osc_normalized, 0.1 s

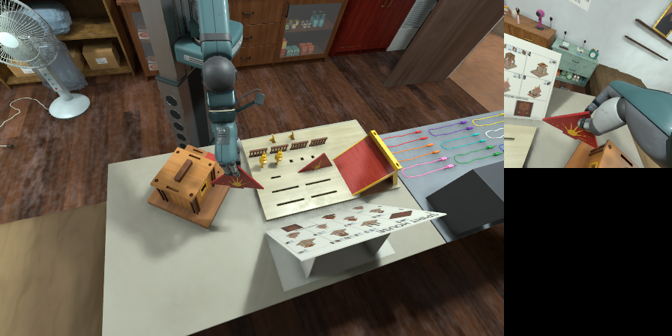R 420 -537 1079, 25 6 -97, 22 -98 0, 0, tips 15 38 124, 16 54 126, 7 45 63. Base. Camera 536 -835 1588, -14 53 -84, 93 37 8

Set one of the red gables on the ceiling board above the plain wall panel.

[0.000, 0.000, 0.000, 0.000, 0.000, 0.000, 1.00, 0.000, 0.000, 0.000, 0.000, 0.000, 0.000, 0.000, 0.000, 0.000, 0.017, 0.000, -0.035]
